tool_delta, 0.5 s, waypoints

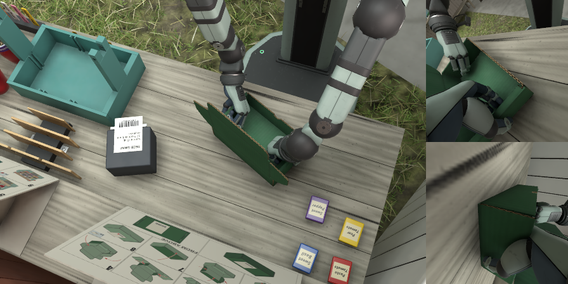R -73 1091 481, -55 69 -47, 70 7 -71, 15, tips 13 24 104, 19 51 105, 5 53 105, -10 40 52. L 86 1081 368, 23 95 -22, 68 -32 -66, 28, tips 14 -19 103, 18 -58 104, 4 -61 104, -11 -59 102. Base. Camera 1111, -10 93 36, 99 10 0

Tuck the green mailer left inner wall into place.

R504499506500496500485t500506499i500500500m499501500r500499499 L500498502500500500507t498508501i500497501m500503501r500506500 B500500500
